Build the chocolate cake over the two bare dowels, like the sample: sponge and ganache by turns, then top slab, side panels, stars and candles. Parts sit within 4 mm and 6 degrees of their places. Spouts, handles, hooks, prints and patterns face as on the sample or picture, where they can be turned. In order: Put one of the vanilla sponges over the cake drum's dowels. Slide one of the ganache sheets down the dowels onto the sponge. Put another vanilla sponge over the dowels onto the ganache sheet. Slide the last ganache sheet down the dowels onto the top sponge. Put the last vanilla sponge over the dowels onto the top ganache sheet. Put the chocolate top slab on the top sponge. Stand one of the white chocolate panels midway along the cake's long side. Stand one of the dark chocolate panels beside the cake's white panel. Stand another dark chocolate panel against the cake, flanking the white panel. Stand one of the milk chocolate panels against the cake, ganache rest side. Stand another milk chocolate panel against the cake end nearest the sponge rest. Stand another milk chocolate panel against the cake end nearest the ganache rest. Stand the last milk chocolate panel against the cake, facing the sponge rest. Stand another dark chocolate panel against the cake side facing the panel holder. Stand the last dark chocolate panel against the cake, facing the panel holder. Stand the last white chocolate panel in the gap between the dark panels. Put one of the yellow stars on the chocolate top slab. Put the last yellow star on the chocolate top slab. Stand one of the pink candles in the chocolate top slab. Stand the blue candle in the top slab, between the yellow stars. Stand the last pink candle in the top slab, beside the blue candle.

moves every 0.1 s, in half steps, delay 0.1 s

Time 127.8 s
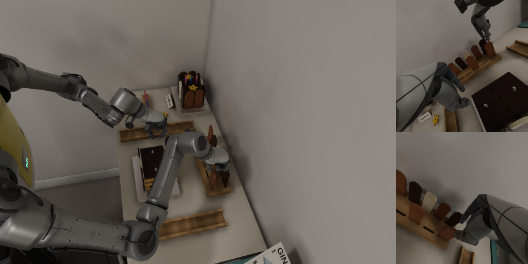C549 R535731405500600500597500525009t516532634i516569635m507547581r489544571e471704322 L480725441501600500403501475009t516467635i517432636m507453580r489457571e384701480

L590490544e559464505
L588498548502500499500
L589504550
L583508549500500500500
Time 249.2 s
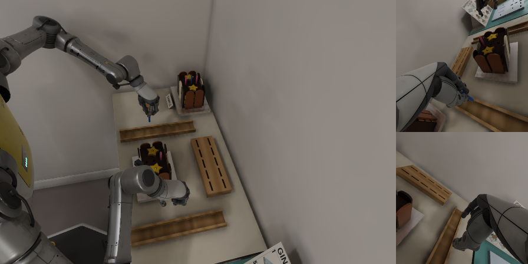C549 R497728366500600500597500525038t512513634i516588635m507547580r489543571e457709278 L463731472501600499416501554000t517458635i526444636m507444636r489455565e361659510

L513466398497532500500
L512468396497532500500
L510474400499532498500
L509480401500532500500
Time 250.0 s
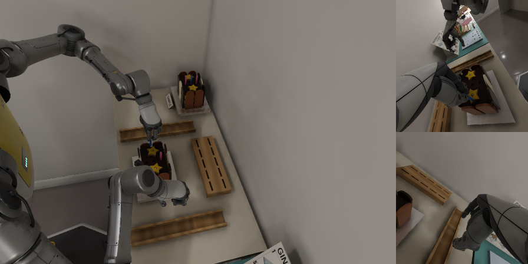C549 R497728366500600500597500525038t512513634i516588635m507547580r489543571e457709278 L469724430501600497450503587000t517458635i526443636m507444636r489455565e388665502

L514514444500512500500
L507506465
L503500483
hold
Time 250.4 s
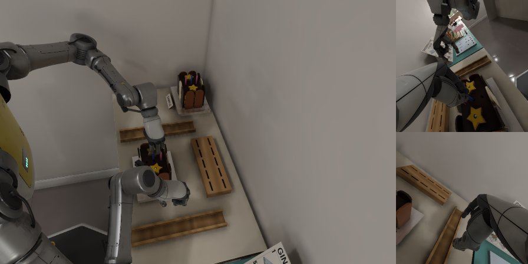C549 R497728366500600500597500525038t512513634i516588635m507547580r489543571e457709278 L473727419500600497457503590000t517458635i526443636m507444636r489455565e395668497

hold
hold
hold
L497500500
L497500502
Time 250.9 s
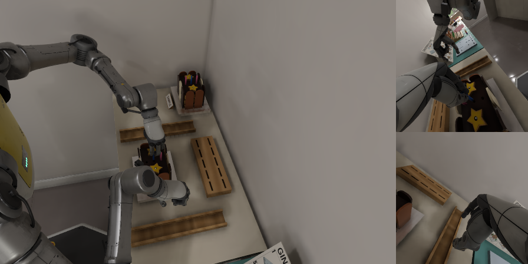C549 R497728366500600500597500525038t512513634i516588635m507547580r489543571e457709278 L473727419501600497457503590000t517458635i526443636m507444636r489455565e395668497

hold
hold
hold
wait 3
L499502498497500500500
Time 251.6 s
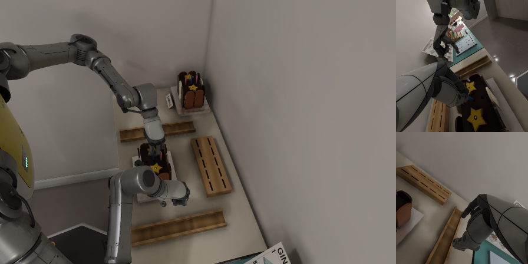C549 R497728366500600500597500525038t512513634i516588635m507547580r489543571e457709278 L473727419501600497457503590000t517458635i526443636m507444636r489455565e395668497

L500506500494500499500
L498510501
L497510500
L497512500
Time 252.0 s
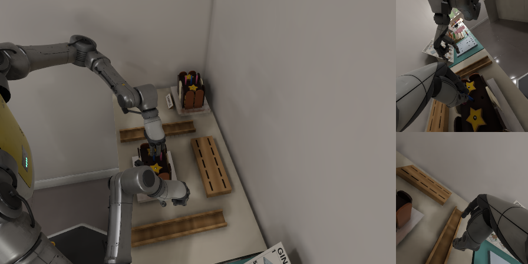C549 R497728366500600500597500525038t512513634i516588635m507547580r489543571e457709278 L473729419501600495457505590000t517458635i526443636m507444636r489455565e394669497

L497510500
L497506500
hold
hold
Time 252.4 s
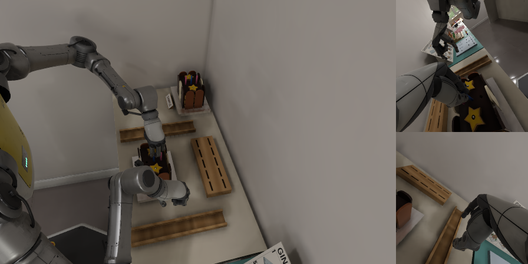C549 R497728366500600500597500525038t512513634i516588635m507547580r489543571e457709278 L473731420501600495457505590000t517458635i526444636m507444636r489455565e394670497

L499500498
hold
hold
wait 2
L497506500
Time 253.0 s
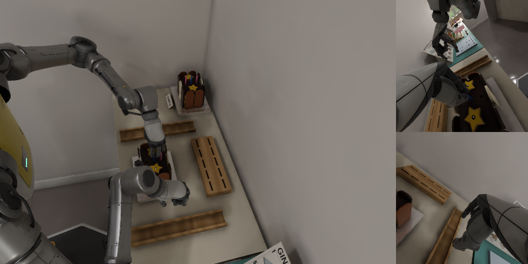C549 R497728366500600500597500525038t512513634i516588635m507547580r489543571e457709278 L473731419501600495457505590000t517458635i526444636m507444636r489455565e394670497

L497514500e503502498
L497518500
L497516500
Lt500497499i499500499m500499499r500500501
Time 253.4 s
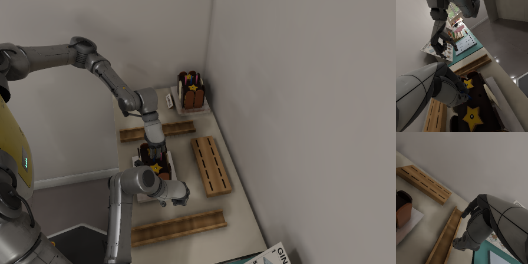C549 R497728366500600500597500525038t512513634i516588635m507547580r489543571e457709278 L473733419501600494457505590000t517458634i526444636m507445635r489455565e394671497

L498504501t500498499r500501504
L498500501t499504500i500495500m500493500r500501506
Lt499508500i501491500m500490501r500501505
Lt498511500i501488500m500486501r500500503
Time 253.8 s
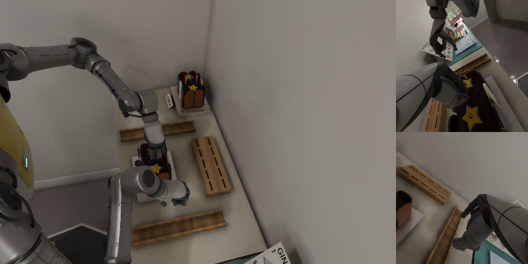C549 R497728366500600500597500525038t512513634i516588635m507547580r489543571e457709278 L473734420501600494457505590004t517460634i526439636m507440634r489457570e394671497

Lt499507500i500490499m500487501
Li499493499m500490501
Li499499500m500499500
Li500503501m500504500
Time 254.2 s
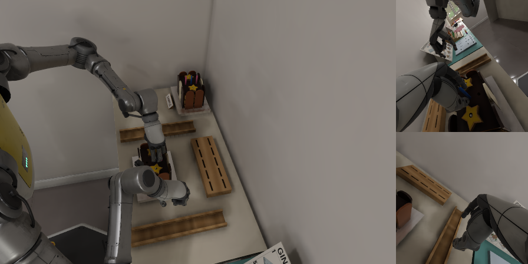C549 R497728366500600500597500525038t512513634i516588635m507547580r489543571e457709278 L473734420501600495457505590023t516467634i526428635m507427635r489456571e394671497

hold
Li500503500
hold
L497496500
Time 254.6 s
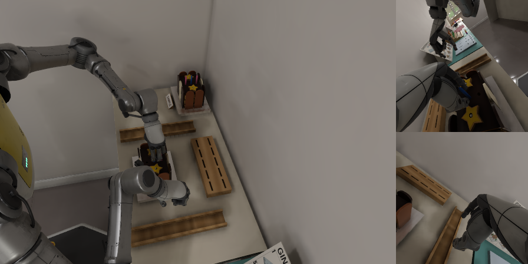C549 R497728366500600500597500525038t512513634i516588635m507547580r489543571e457709278 L473734420501600495457505590019t516467634i526432635m507432635r489456571e394671497

L497486500
L498472501
L498456504
L495448511t500502500i500497500m500498500
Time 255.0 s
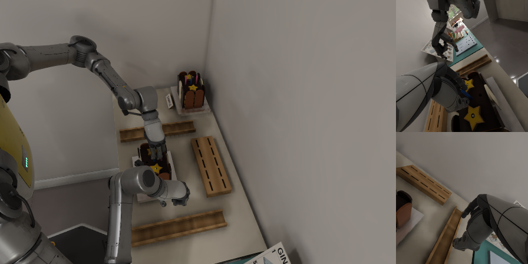C549 R497728366500600500597500525038t512513634i516588635m507547580r489543571e457709278 L473729420501600495457505590018t516467634i526432635m507432635r489456571e394668498

L490458531500494500500m500497500
L485472552500486500500
L482488571498476501500t500501500m500499500
L481500584498468501500
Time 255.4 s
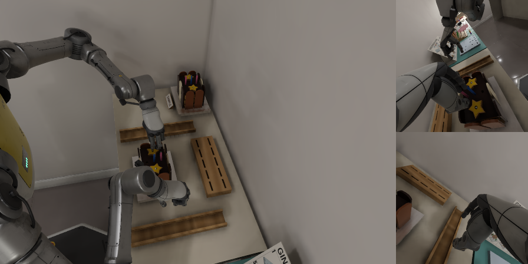C549 R497728366500600500597500525038t512513634i516588635m507547580r489543571e457709278 L471723430502600494448506585023t515469634i526429635m507429635r489456571e386663503

L480508590501464502500
L479512591501464502500
L479516588501464502500
L481518587503462500500
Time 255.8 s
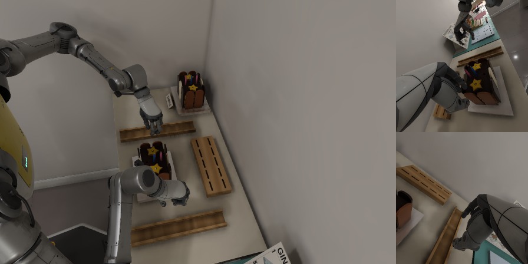C549 R497728366500600500597500525038t512513634i516588635m507547580r489543571e457709278 L467725450502600495427505569023t515469634i526429635m507429635r489456571e370662508

L480518590503462500500
L480518590501464502500
L480520590501464502500
L482520589503462500500
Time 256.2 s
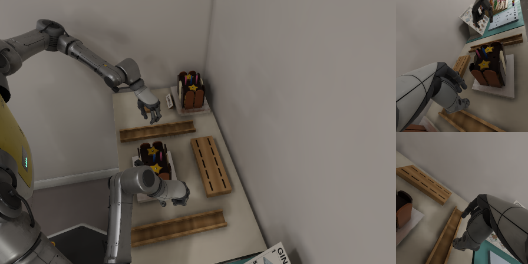C549 R497728366500600500597500525038t512513634i516588635m507547580r489543571e457709278 L463729470502600496411503546023t515469634i526429635m507429635r489456571e358661509

L479520588503462500500
L479518588503464500500
L480520590503464500500
L482520589503462500500
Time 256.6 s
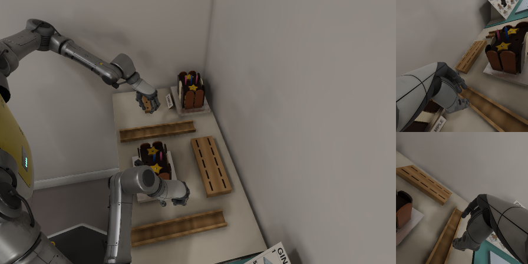C549 R497728366500600500597500525038t512513634i516588635m507547580r489543571e457709278 L459734489502600497402502520023t515469634i526429635m507429635r489456571e349662509

L481520587503462500500
L481522587501464502500e482510495
L481522587501464502500e487510495
L479520588503462500500e488518494
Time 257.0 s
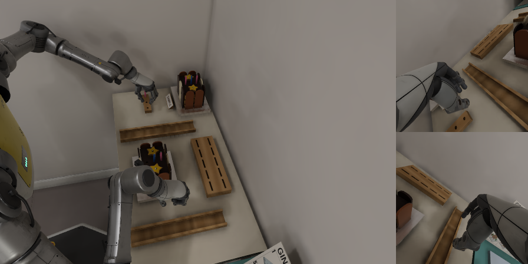C549 R497728366500600500597500525038t512513634i516588635m507547580r489543571e457709278 L455739509501600498400501493023t515469634i526429635m507429635r489456571e344664508

L479522588503462500500
L481522587503462500500
L482520586503462500500
L481522584504464502500
